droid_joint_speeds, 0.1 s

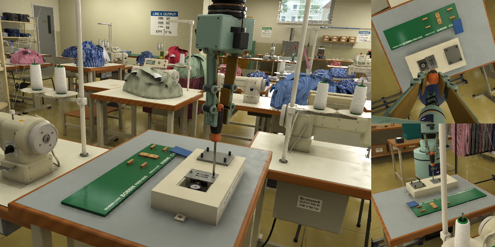R joints 22 19 122 0 39 6, 569 -218 228, 0 0 -100, -47 -88 0, 32. Torso joints 153. Base. Camera 377 505 417, 35 -90 -28, -93 -38 5

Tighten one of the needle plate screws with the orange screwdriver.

[0.02, -0.01, 0.01, 0.03, -0.02, 1.42, 1.00, 0.000, 0.000, 0.000, 0.00]
